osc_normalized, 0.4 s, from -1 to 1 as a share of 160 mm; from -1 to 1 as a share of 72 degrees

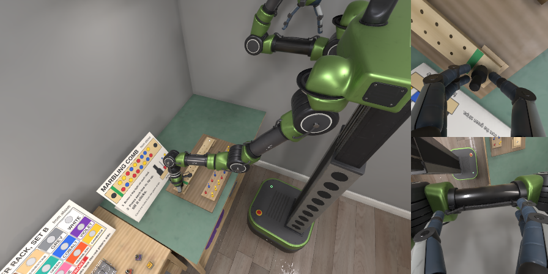R 260 -219 1526, 0 0 -100, 100 0 0, 126, tips 0 -75 146, 12 74 147, -12 74 147. L 582 445 856, 14 -17 -98, -62 76 -22, 32, tips 0 25 145, 12 -24 146, -12 -24 147. Base. Camera 77 759 1898, 42 -50 -76, -83 -55 -9

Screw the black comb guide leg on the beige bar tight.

[0.000, 0.000, 0.000, 0.000, 0.000, 0.000, -1.00, 0.000, 0.000, 0.000, 0.000, 0.000, 0.000, 0.000, 0.000, 0.000, -0.001, -0.007, 0.005, 0.007, 0.004, 0.657, 0.47, 0.000, 0.011, 0.000, 0.000, 0.000, 0.000, 0.000, 0.000, 0.000, 0.000, 0.000, 0.000]
